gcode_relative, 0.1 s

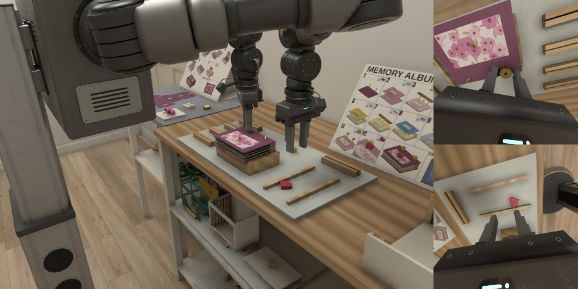R 480 -235 133, 0 0 -100, -100 0 0, 36. L 509 11 111, 0 0 -100, 47 88 0, 33. Base. Camera -115 -812 512, 47 78 -41, 84 -54 -5

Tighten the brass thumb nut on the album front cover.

T2 G91 G1 X0.4 Y-0.8 Z0.0 A0.0 B0.1 C12.7 S33.4
